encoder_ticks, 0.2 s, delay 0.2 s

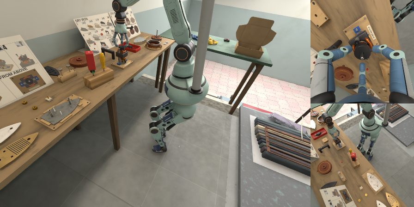R joints 25 13 101 5 57 -122, 414 -190 986, 0 0 -100, -9 100 0, 56, tips 0 -36 146, 31 18 146, -31 18 146. Torso joints 219. Base. Camera 193 950 1412, -7 -75 -66, -99 0 10
2332,2197,3194,2109,2697,655,56,0,-36,146,31,18,146,-31,18,146,219,0,0,2048

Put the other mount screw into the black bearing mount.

2363,2164,3110,2106,2863,633,57,0,-36,146,32,18,146,-32,18,146,219,0,0,2048
